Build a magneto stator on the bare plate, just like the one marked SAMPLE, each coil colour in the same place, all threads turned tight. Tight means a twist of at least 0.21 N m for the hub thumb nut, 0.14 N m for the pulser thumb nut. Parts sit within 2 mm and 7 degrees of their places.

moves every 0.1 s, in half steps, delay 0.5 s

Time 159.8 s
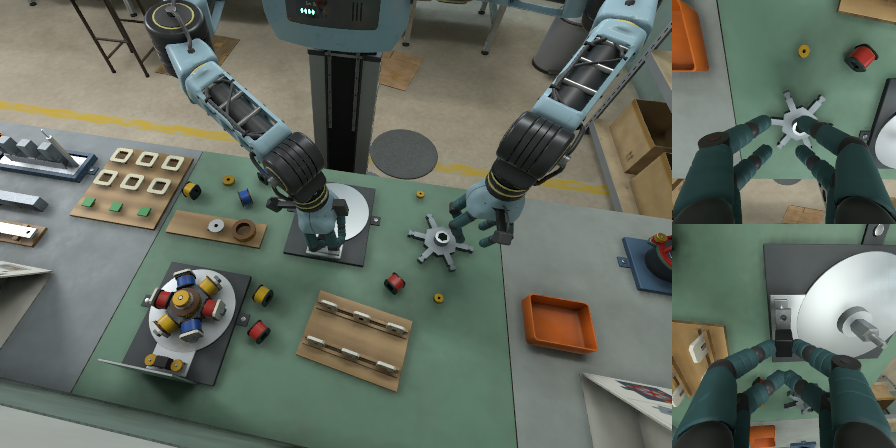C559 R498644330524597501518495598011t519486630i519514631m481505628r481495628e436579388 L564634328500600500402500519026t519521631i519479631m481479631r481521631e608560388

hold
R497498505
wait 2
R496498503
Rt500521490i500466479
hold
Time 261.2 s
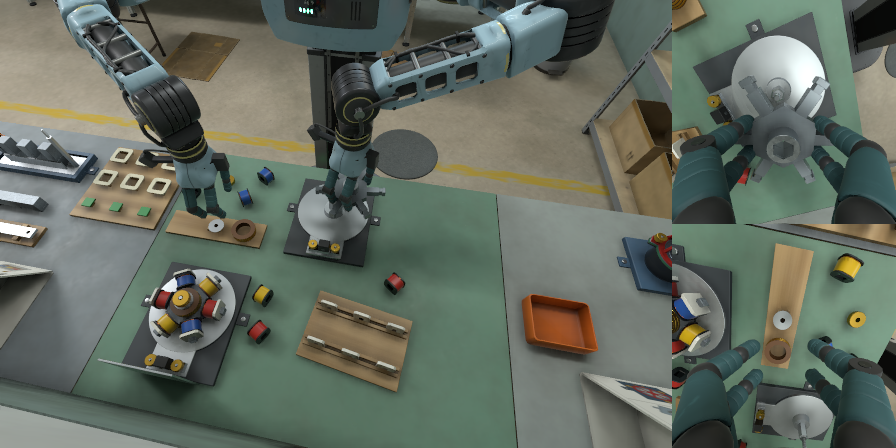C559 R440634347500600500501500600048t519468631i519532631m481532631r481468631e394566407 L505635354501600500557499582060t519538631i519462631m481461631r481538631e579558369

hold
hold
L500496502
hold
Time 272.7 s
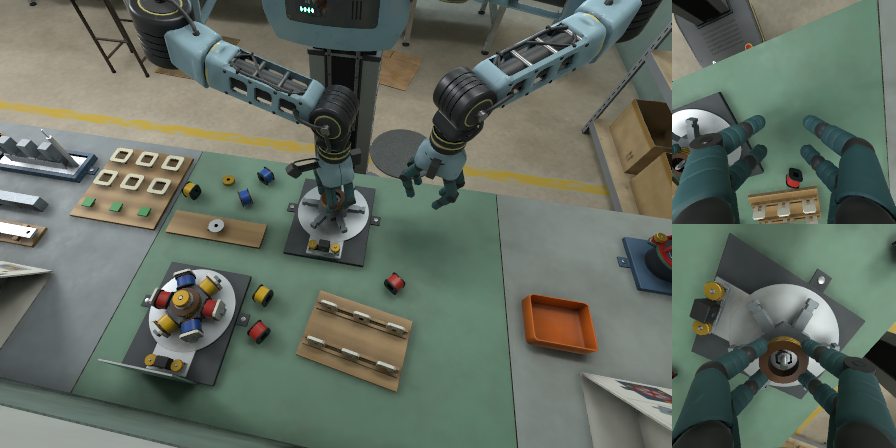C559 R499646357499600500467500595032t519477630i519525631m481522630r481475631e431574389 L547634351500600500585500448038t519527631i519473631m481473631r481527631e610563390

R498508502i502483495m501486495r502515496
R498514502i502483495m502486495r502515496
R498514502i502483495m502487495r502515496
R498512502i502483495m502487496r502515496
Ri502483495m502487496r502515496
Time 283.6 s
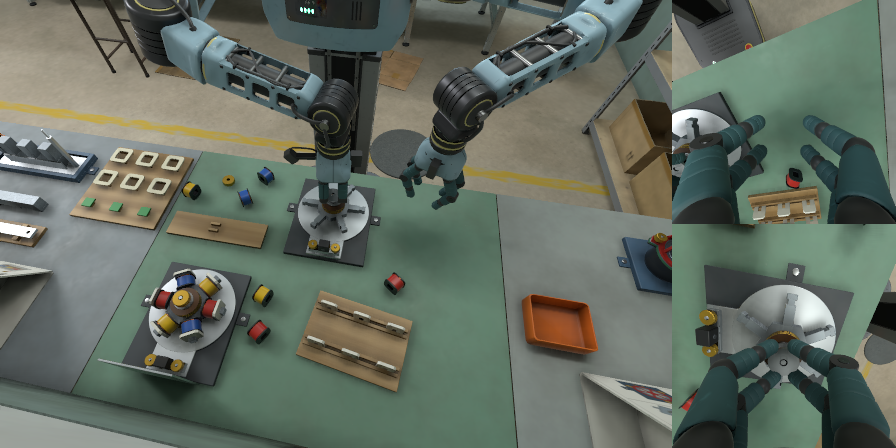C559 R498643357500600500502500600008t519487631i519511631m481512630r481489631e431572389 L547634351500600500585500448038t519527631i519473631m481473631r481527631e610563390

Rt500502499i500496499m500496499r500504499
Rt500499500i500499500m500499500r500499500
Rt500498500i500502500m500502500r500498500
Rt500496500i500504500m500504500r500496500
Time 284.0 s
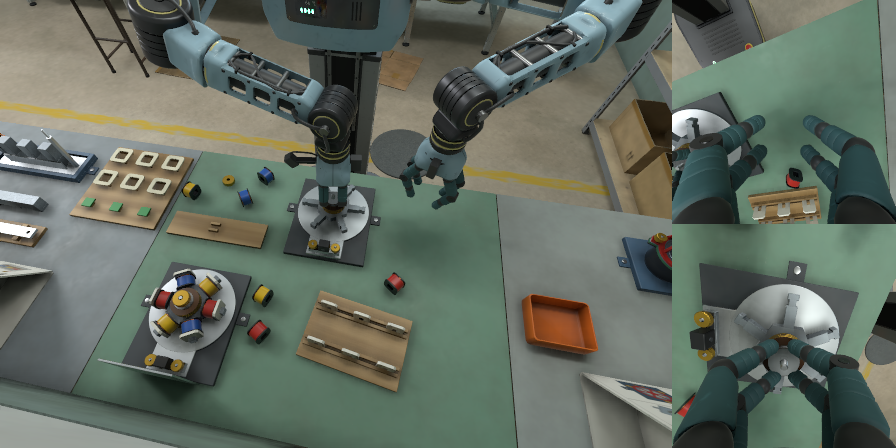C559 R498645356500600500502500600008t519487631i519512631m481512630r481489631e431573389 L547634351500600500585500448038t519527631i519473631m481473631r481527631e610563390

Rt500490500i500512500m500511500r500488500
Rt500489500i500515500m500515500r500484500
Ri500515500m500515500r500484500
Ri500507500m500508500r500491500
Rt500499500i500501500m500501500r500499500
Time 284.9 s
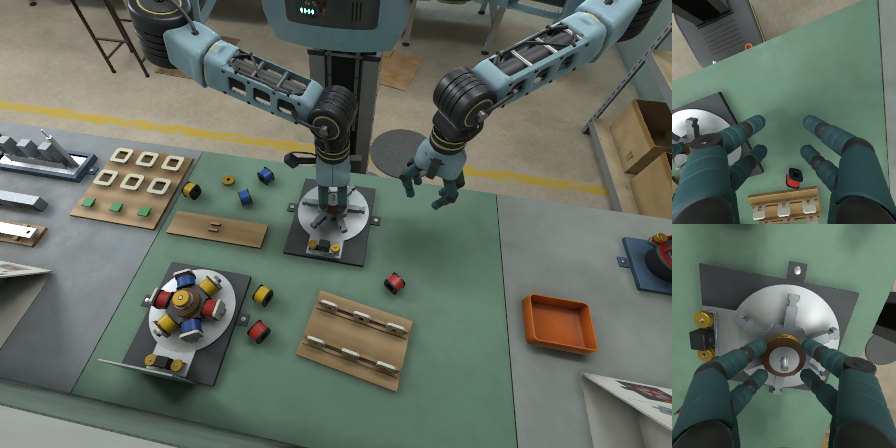C559 R498646356500600500502500600038t519474631i519528631m481529631r481471631e431573389 L546634351500600500585500448038t519527631i519473631m481473631r481527631e610563390

R423440524500536500500 L500484559498578500500
R385456536500554500500e387470536 L499502566498586500500
R358478544500568500500e372476551 L500514557500576498500
R346500548502572500500 L498518539500550498500
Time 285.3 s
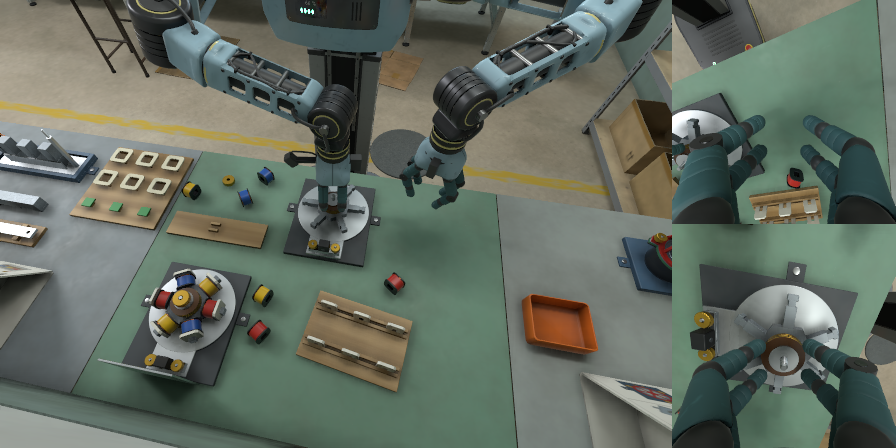C559 R498644357500600500503500600037t519474631i519527631m481526631r481473631e430572389 L546633352500600501583500444038t519527631i519473631m481473631r481527631e611563390

R345516548502574500500 L500514520500526500500
R345528550502574500500 L500506510500510500500
R345538552502574502500e388512601
R351548551502570502500e403514604
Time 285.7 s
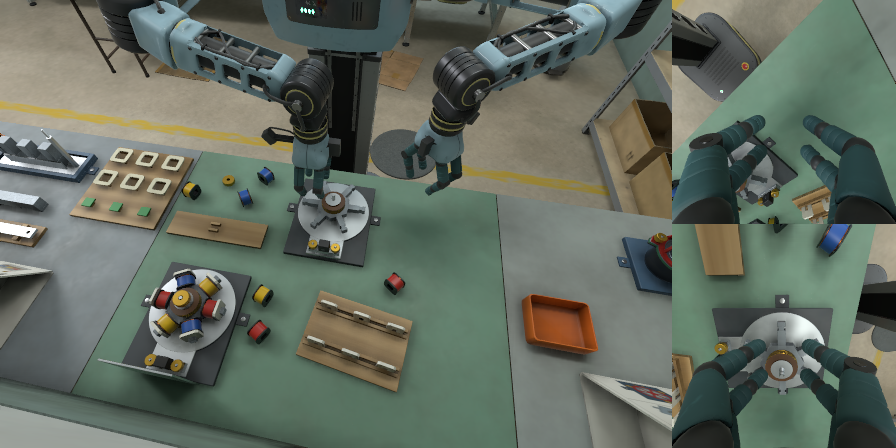C559 R486636360500600499523501597036t519474631i519526631m481526631r481474631e420568391 L547632360500600499556500417038t519527631i519473631m481473631r481527631e613564394

R363556547502564502500e421514600
R390560539502552502500
R426558527502536502500
R459546517
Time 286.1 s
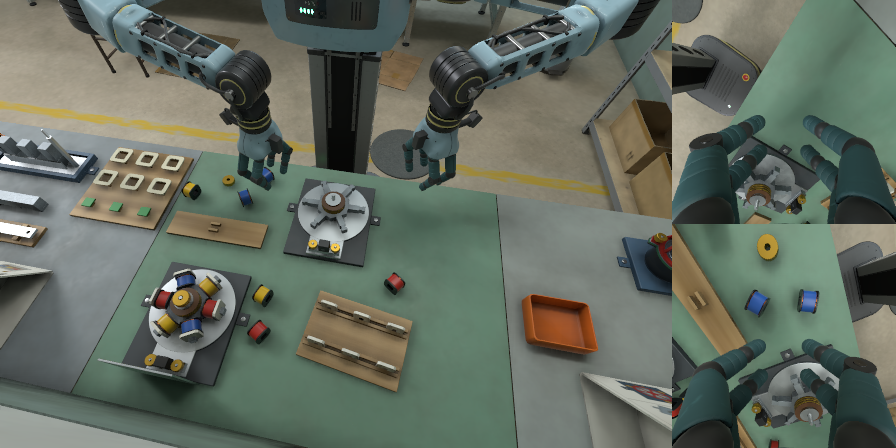C559 R461638368501600499561500580036t519474631i519526631m481526631r481474631e398567404 L547634364500600499541500409038t519527631i519473631m481473631r481527631e615565396

R483526508500508502500
R495512503
hold
hold
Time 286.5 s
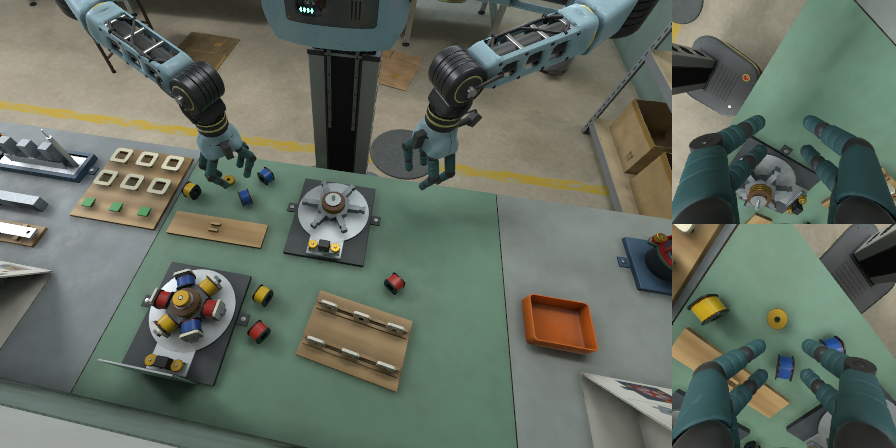C559 R438649375501600500585500552036t519474631i519526631m481526631r481474631e382571423 L546634364500600500541500409038t519527631i519473631m481473631r481527631e615565396

hold
hold
hold
R502498502
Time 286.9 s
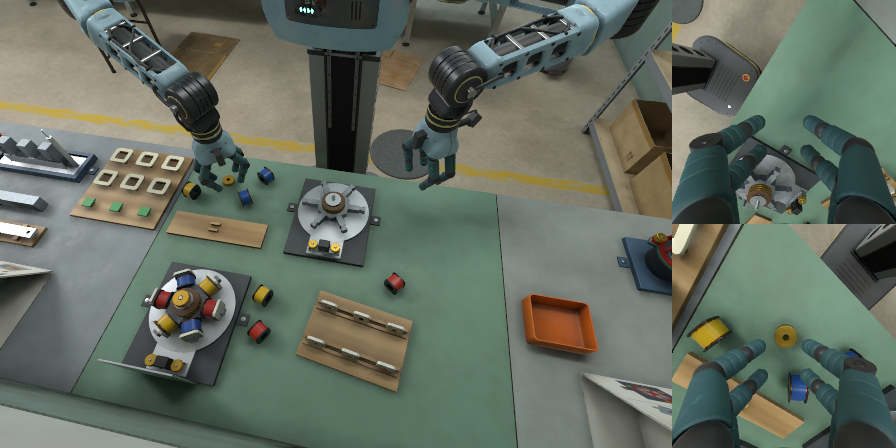C559 R436652376500600500587500549036t519474631i519526631m481526631r481474631e382572424 L547634364500600500541500409038t519527631i519473631m481473631r481527631e615565395

hold
R502498502
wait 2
R501512504
R501524506500502498500
R501532506
R501532504
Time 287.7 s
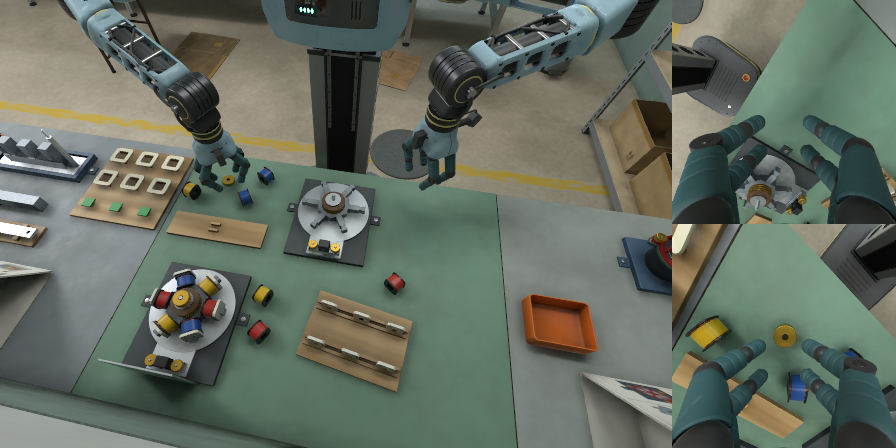C559 R436652376500600500587500549036t519474631i519526631m481526631r481474631e382572423 L547634364500600500541500409038t519527631i519473631m481473631r481527631e615565395

R500526502
R500518502
R498510502
R498506502
hold
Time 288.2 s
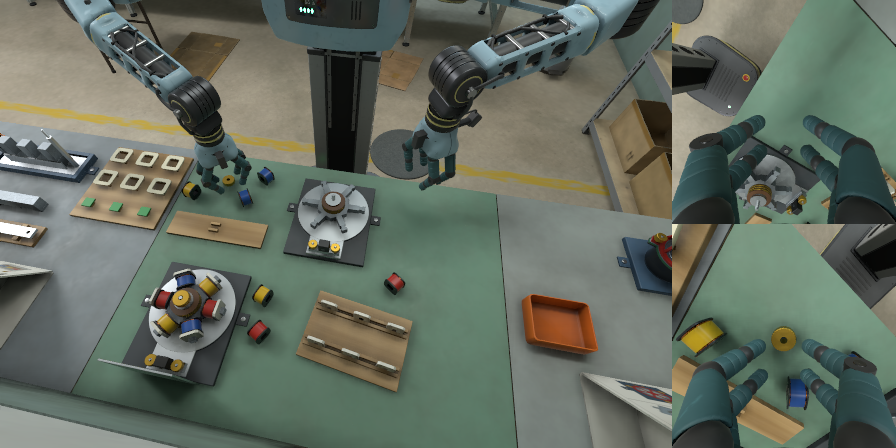C559 R436655376500600500587500548036t519474631i519526631m481526631r481474631e382573423 L547634364500600500541500409038t519527631i519473631m481473631r481527631e615565395

hold
hold
Rt500511500i500489500m500490500r500511500
Rt500503499i500495499m500496499r500505499
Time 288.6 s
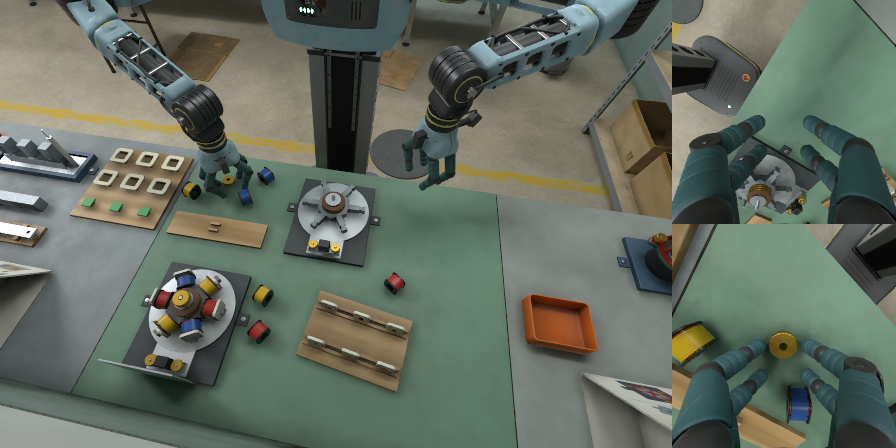C559 R436659376501600500588499548036t519474631i519526631m481526631r481474631e382575423 L547634364500600500541500409038t519527631i519473631m481473631r481527631e615565395

Rt500503500i500497500m500497500r500503500
Rt500499500i500501500m500496500r500505500
Rt500499500r500504500
Rm500496500r500504500
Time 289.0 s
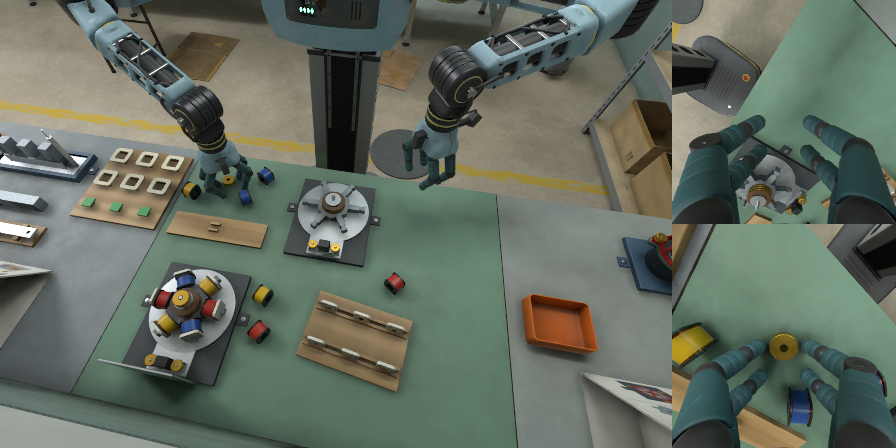C559 R436659376501600500588499548035t519474631i519526631m481526631r481474631e382575423 L547634364500600500541500409038t519527631i519473631m481473631r481527631e615565395

Rt500503499i500496499m500498499r500502499
Rt500507498i500489497m500493497r500508497
Rt500503501i500495500m500499501r500501501
Rt500501500i500495499m500497500r500503500
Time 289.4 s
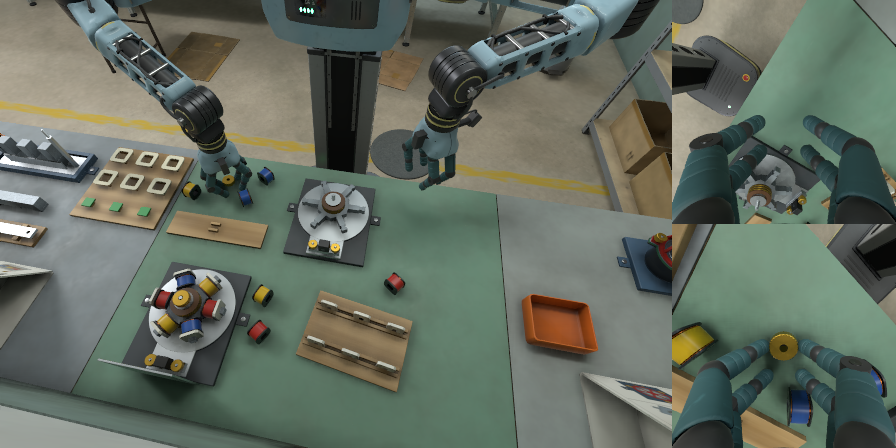C559 R436659376501600500588499548029t519477631i519523631m481519631r481482631e382575423 L547634364500600500541500409038t519527631i519473631m481473631r481527631e615565395

Rt500506499i500490497m500493498r500507498
Rt500510496i500484494m500487494r500513494
hold
Rt500511496i500483494m500491496r500508496
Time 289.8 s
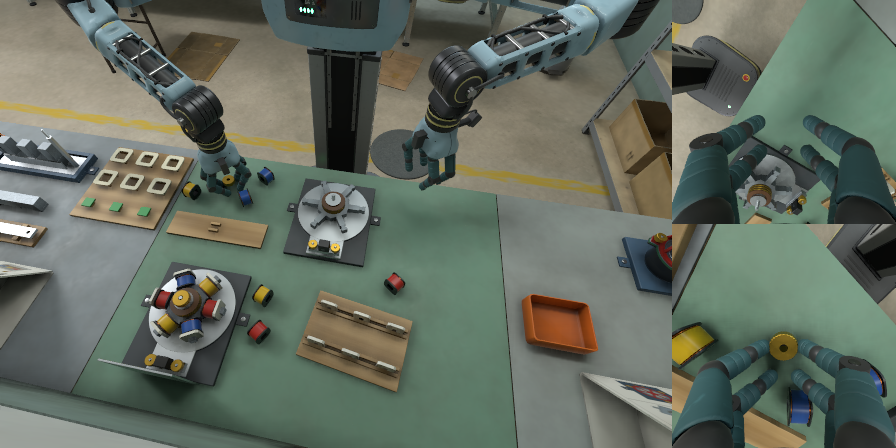C559 R436659376501600500588499548026t519479631i519521631m481514629r481487629e382575423 L547634364500600500541500409038t519527631i519473631m481473631r481527631e615565395

Rm500493498r500507498
Rt500510497
hold
hold
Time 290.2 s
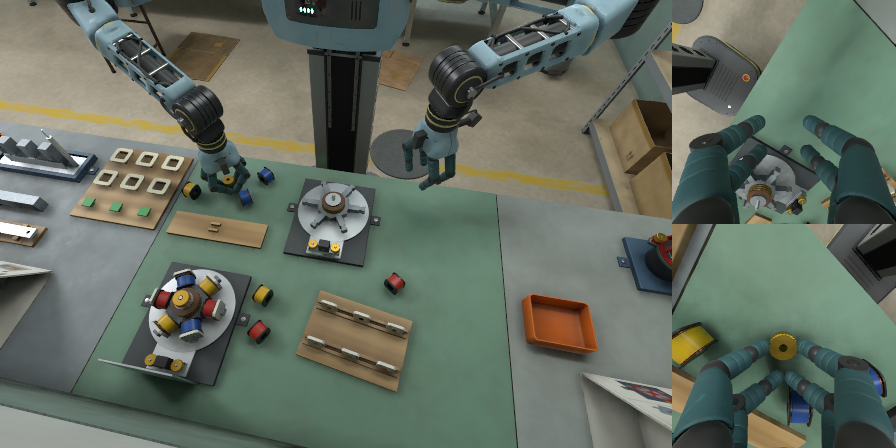C559 R436659376501600500588499548024t519480630i519520631m481507627r481494627e382575423 L547634364500600500541500409038t519527631i519473631m481473631r481527631e615565395

R502472502
R508442498
R532412489500494500500
R563400479500490500500e524462456
R596404468500484500500e550464426
R619414461500482500500e571466408
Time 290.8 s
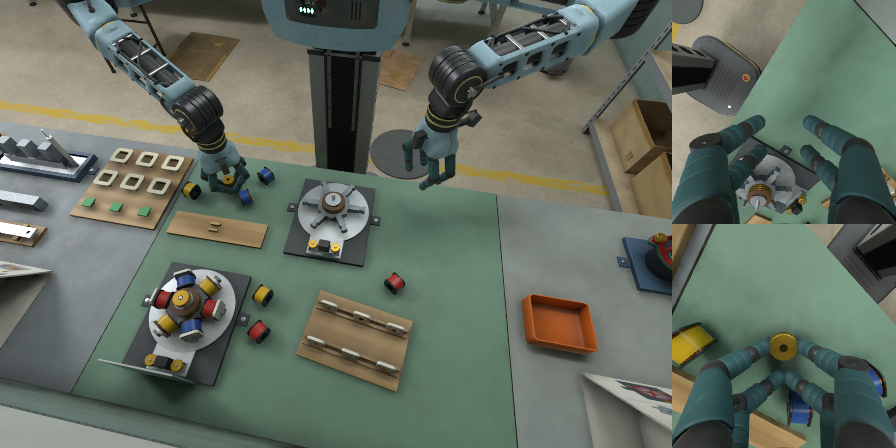C559 R436659376501600500588499548024t519480630i519520631m481506628r481494628e382575423 L546634364500600500541500409038t519527631i519473631m481473631r481527631e615565395

R634430456500480500500e588472400
R641442453500478498500e604476401
R646454454500478498500
R647464451500478498500
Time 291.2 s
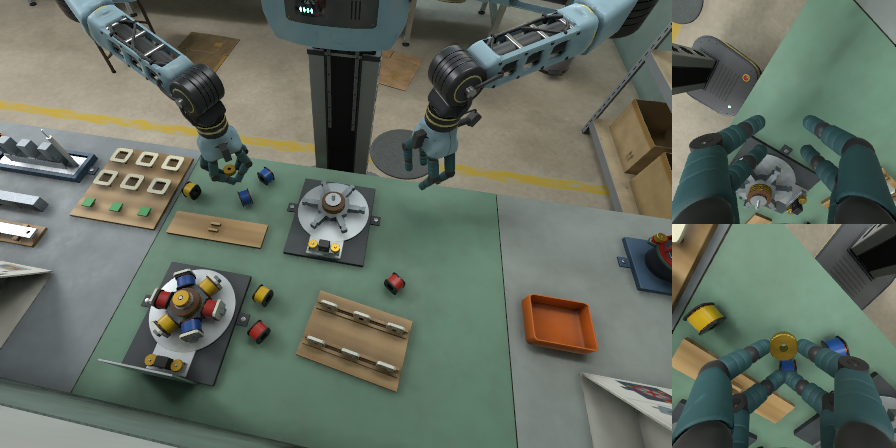C559 R444644373500600500585500552024t519480630i519520631m481506628r481494628e385570418 L546634364500600500541499409038t519527631i519473631m481473631r481527631e615564395

R649474451500478498500
R647488451500478498500
R636510456499478496500
R619530461499480496500e618522470
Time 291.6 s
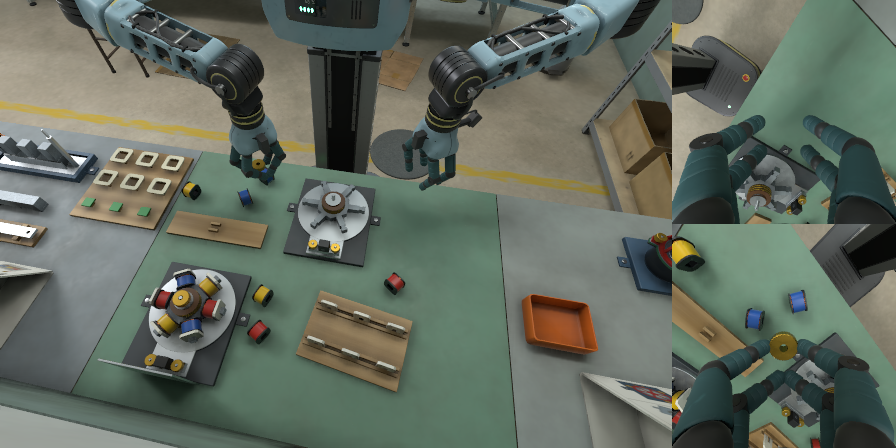C559 R467633365500600501579500562024t519480630i519520631m481506628r481494628e401565401 L547634364500600500541500409038t519527631i519473631m481473631r481527631e615565395

R581546475
R544548485
R515536495
R502520500498498498500
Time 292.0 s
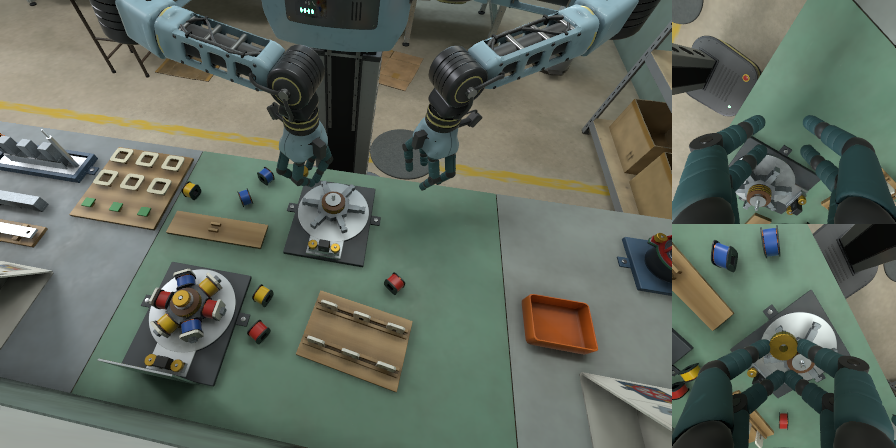C559 R488630358500600502571499570024t519480630i519520631m481506628r481494628e418566392 L547634364500600500541500409038t519527631i519473631m481473631r481527631e615565395

hold
hold
hold
hold
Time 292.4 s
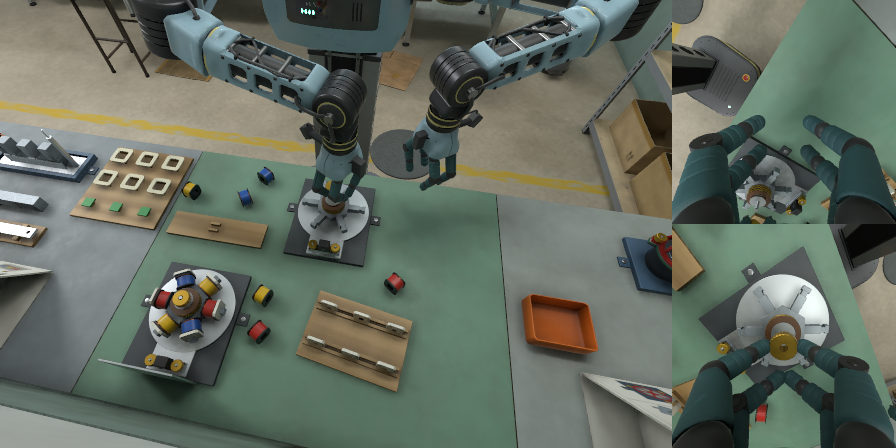C559 R502638353501600502566498575024t519480630i519520631m481506628r481494628e435570388 L547634364500600500541500409038t519527631i519473631m481473631r481527631e615565395

hold
hold
R496498503
hold
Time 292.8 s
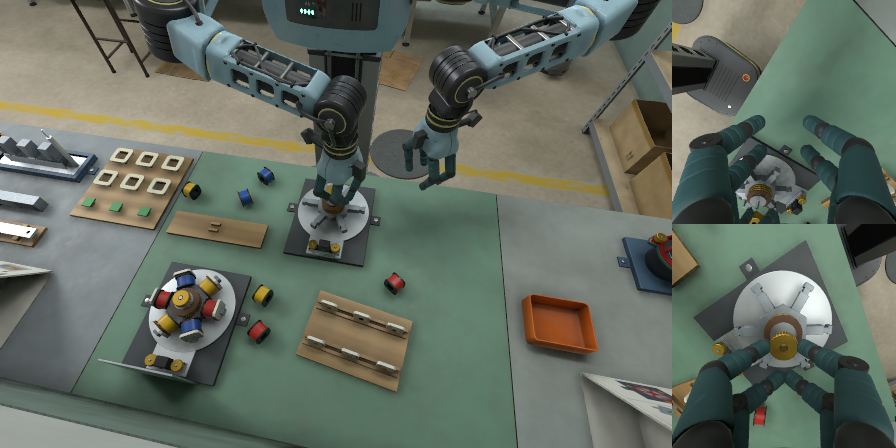C559 R502639353501600501565498576024t519480630i519520631m481506628r481494628e435571388 L547634364500600500541500409038t519527631i519473631m481473631r481527631e615565396

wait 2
R498500502500500502500
R498502502
R500506502
R498508502
R498512502
R498512502
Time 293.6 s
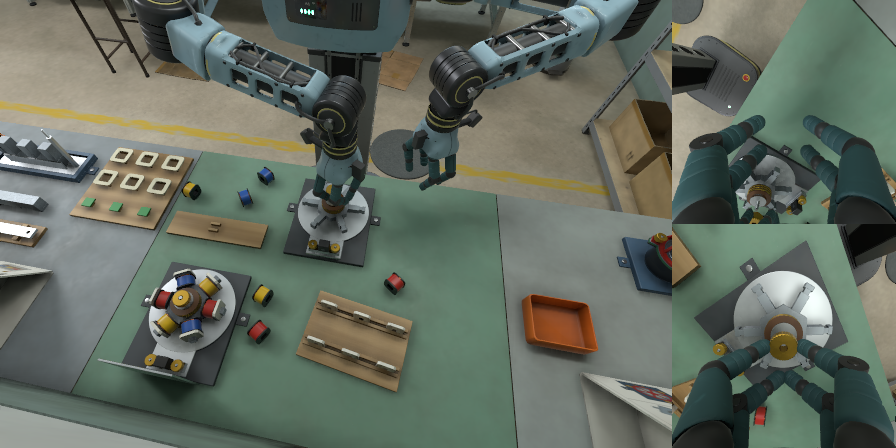C559 R502639353501600501565498576024t519480630i519520631m481506628r481494628e434571388 L547634364500600500541500409038t519527631i519473631m481473631r481527631e615565395

hold
R498504502
hold
hold
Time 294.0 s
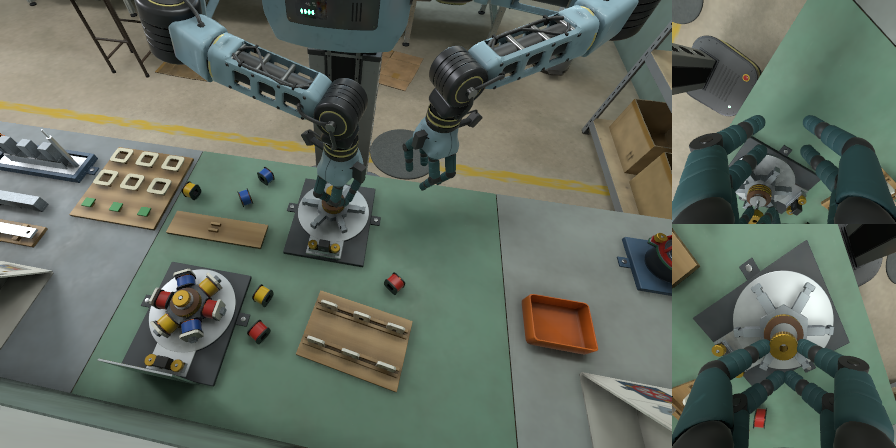C559 R502640353501600502565498576024t519480630i519520631m481506628r481494628e435571388 L547634364500600500541500409038t519527631i519473631m481473631r481527631e615565396

hold
R498504502
R498508502500506500500
R494510499500530500500
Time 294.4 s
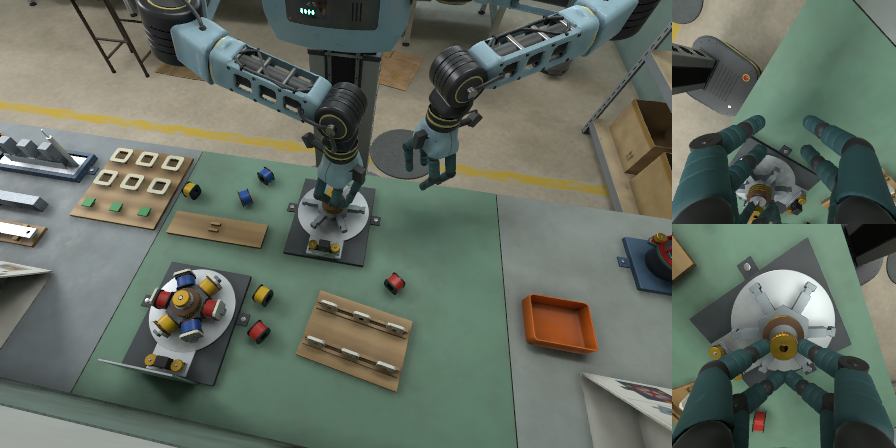C559 R502641353501600502565498576024t519480630i519520631m481506628r481494628e435572388 L547634364500600500541500409038t519527631i519473631m481473631r481527631e615565395

R491508496500558500500
R487504495498580500500
R484502493498590500500e490496502
R483500495500592500500e494494499
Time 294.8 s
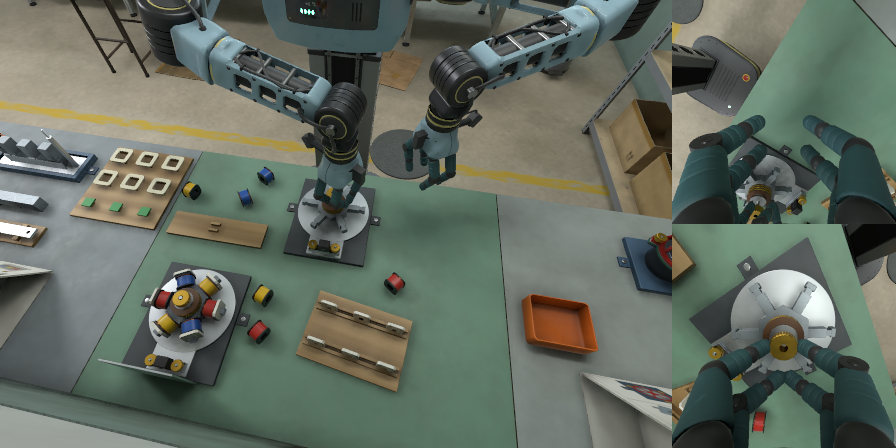C559 R502642353501600502566498575024t519480630i519520631m481506628r481494628e435572388 L547634364500600500541500409038t519527631i519473631m481473631r481527631e615565395

R483500497500588500500
R487500498500564500500
R492500500 L498498500
hold
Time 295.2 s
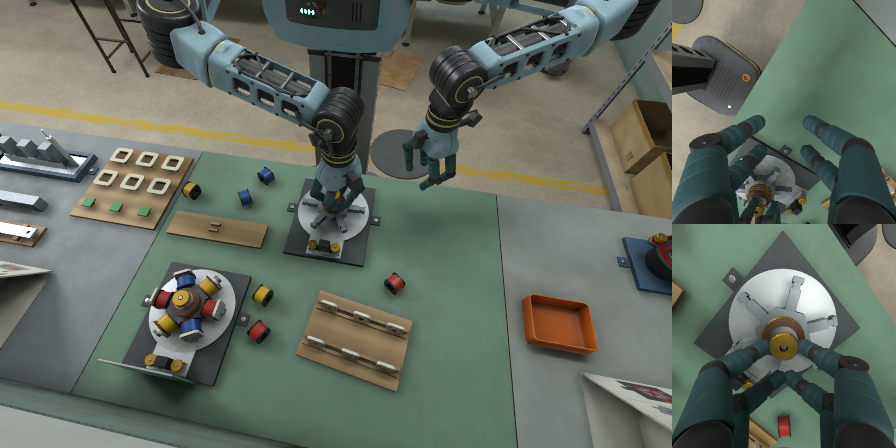C559 R501643352501600501589499545024t519480630i519520631m481506628r481494628e434573388 L547634364500600500541500409038t519527631i519473631m481473631r481527631e615565395

hold
hold
Rt500507498i500486495m500495497r500505497
Rt500502499i500495499m500498499r500502499
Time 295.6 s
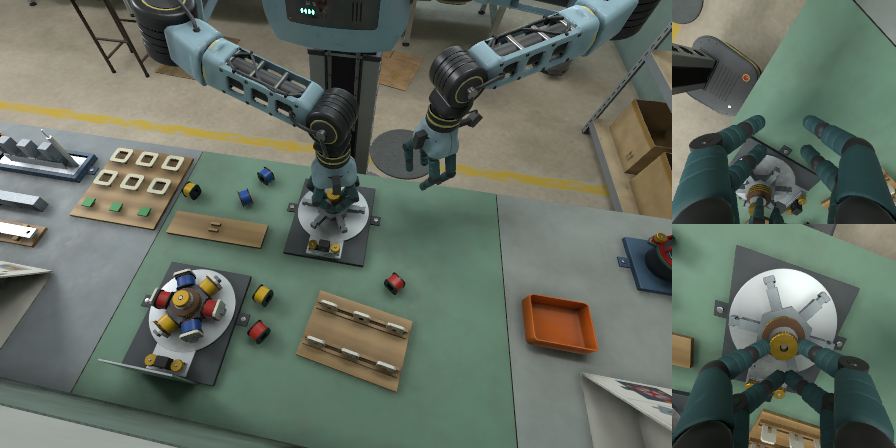C559 R499643352501600501600499507023t519480630i519520631m481506628r481494628e433572388 L547634364500600500541500409038t519527631i519473631m481473631r481527631e615565395

Rt500499500i500501500m500501500r500499500
Rt500497500i500503500m500503500r500497500
Rt500495500i500505500m500505500r500495500
Rt500494501i500505500m500513502r500486502
Rt500498501m500514503r500485503
Ri500499500m500511502r500488502
R499498506496494499500i500499500m500507501r500493501
R498494519474462495500
